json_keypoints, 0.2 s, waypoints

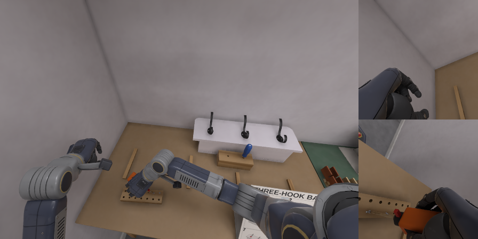R 410 96 1022, 52 18 -84, -65 72 -25, 36, tips 15 21 124, 21 71 125, 4 72 125, -13 69 122, -28 67 109. L 460 213 1216, 26 0 -97, -97 -1 -26, 13, tips 15 -27 124, 15 -67 126, 6 -43 74, -10 -41 66, -22 -39 60. Base. Camera 112 -15 1707, 69 -14 -71, -20 -98 0
{"right": {"points": [347.7, 74.9, 1122.9, 427.8, 76.1, 1029.3, 391.8, 116.5, 1015.6], "thumb": [15.4, 20.7, 124.1], "index": [20.9, 71.4, 125.5], "middle": [4.0, 71.6, 125.0], "ring": [-12.7, 69.0, 121.6], "little": [-27.6, 66.9, 108.5]}, "left": {"points": [428.2, 213.7, 1331.5, 443.4, 213.4, 1211.3, 475.7, 213.5, 1220.0], "thumb": [15.2, -26.6, 124.4], "index": [15.2, -66.6, 125.6], "middle": [6.5, -43.4, 74.0], "ring": [-10.1, -40.6, 66.3], "little": [-21.6, -38.9, 59.7]}, "base": [0.0, 0.0, 0.000]}

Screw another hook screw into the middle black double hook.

{"right": {"points": [336.8, 91.1, 1116.0, 416.6, 91.4, 1024.0, 389.7, 120.3, 1010.3], "thumb": [17.5, 58.6, 110.1], "index": [20.0, 51.5, 120.2], "middle": [4.7, 60.5, 121.8], "ring": [-11.5, 62.5, 119.6], "little": [-28.1, 67.1, 109.4]}, "left": {"points": [427.9, 212.5, 1331.4, 443.5, 212.4, 1211.3, 475.8, 212.9, 1220.1], "thumb": [15.3, -26.5, 124.4], "index": [15.1, -66.4, 125.5], "middle": [6.4, -43.5, 74.0], "ring": [-10.1, -40.7, 66.4], "little": [-21.4, -38.8, 59.7]}, "base": [-0.1, -0.3, -0.001]}
